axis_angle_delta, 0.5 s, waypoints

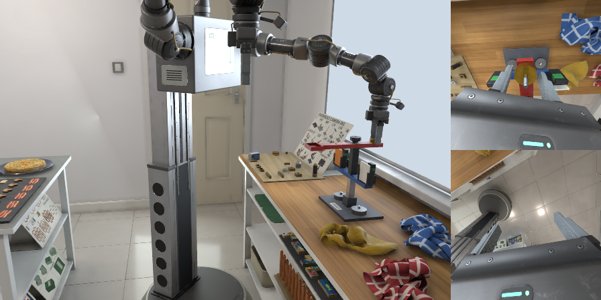R 459 -420 558, 0 0 -100, 48 -88 0, 110. L 692 256 288, -1 0 -100, 41 -91 0, 53. Base. Camera 905 -1287 629, -49 84 -26, 86 50 0

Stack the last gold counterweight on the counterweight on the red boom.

right position: 0.0 0.0 0.0
left position: -2.1 0.7 3.8; rotation: -0.12 0.08 -0.99 2.5
